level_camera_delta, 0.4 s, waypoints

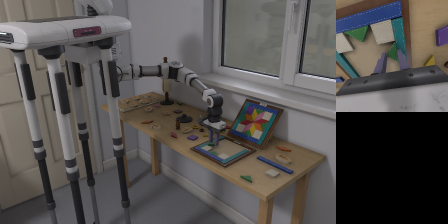R 209 713 1382, -1 100 0, -62 -1 78, 30. Base. Camera 741, -1 36 93, 100 4 0

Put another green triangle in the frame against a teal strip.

R500500500500500500515 B500500500
